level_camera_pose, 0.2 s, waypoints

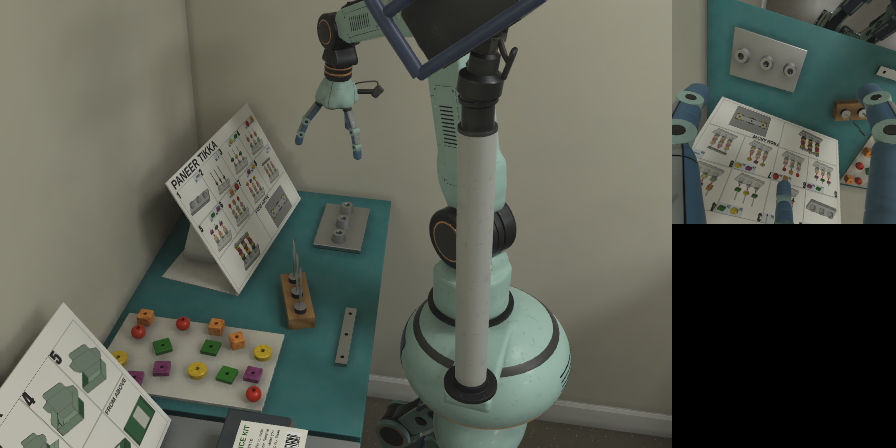R 27 689 1311, 0 100 0, -39 0 -92, 142, tips 0 -82 147, 71 41 147, -71 41 147. Base. Camera 978, 2 58 82, 100 -4 0
R507672578500600500461500408142t500500500i500500500m500500500 B500500500

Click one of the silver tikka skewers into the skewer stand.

R506673576500600500461500408131t500512500i490494500m510494500
